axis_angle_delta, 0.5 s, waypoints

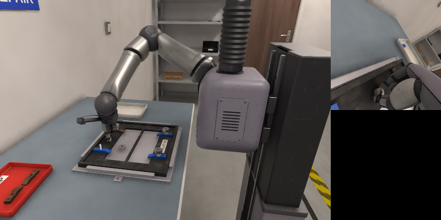R 458 -110 21, 0 0 -100, 33 -94 0, 4, tips 12 26 104, 13 49 106, 5 37 60, -8 34 53. Base. Camera 124 589 458, 15 -91 -40, -99 -16 0

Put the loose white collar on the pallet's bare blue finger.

position: 0.0 -0.1 2.6; gripper: 0.0; thumb: 0.1 1.1 -0.3; index: 0.1 -0.9 -0.3; middle: 0.0 0.0 -0.5; ring: 0.0 0.0 -0.3
